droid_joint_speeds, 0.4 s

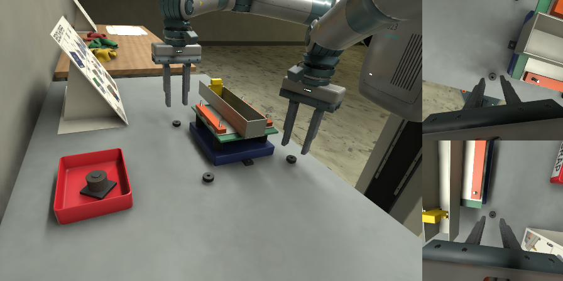R joints 98 25 -101 79 -82 84 -50, 701 -139 885, 0 0 -100, 97 24 0, 41. L joints 109 24 -113 134 92 -67 144, 408 79 856, 0 0 -100, 61 -79 0, 44. Torso joints 613. Base. Camera 736 568 1175, -18 -84 -51, -98 17 7

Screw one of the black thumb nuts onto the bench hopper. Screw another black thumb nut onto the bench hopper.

[-0.10, -0.01, -0.03, 0.00, -0.08, -0.10, 0.01, 0.68, -0.12, -0.03, -0.08, -0.02, -0.18, 0.03, 0.06, 0.66, 0.000, 0.000, 0.000, 0.000]
